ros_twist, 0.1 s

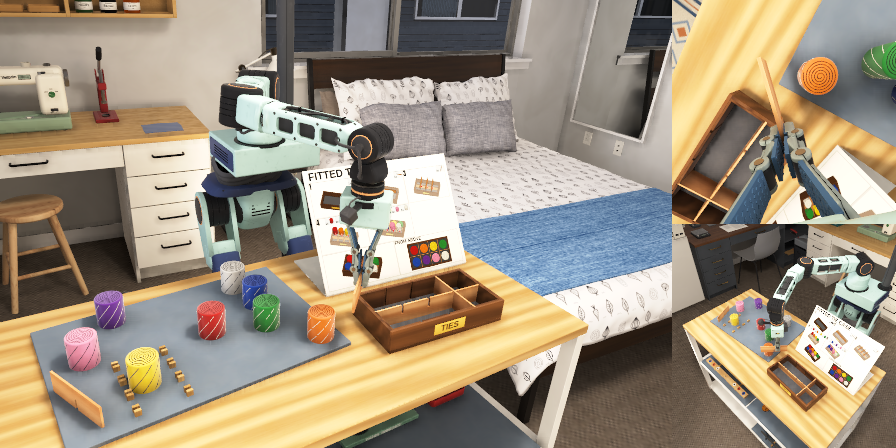R 672 -54 917, -1 0 -100, -67 -74 0, 3. Base. Camera 1467 -611 1474, -77 48 -42, 51 86 4

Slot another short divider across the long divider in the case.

twist: {linear: {x: 0.015, y: 0.176, z: -0.003}, angular: {x: -0.05, y: -0.02, z: 0.75}}
gripper: {position: 0.000}
cmd_vel: {linear: {x: 0.000, y: 0.000}, angular: {z: 0.00}}
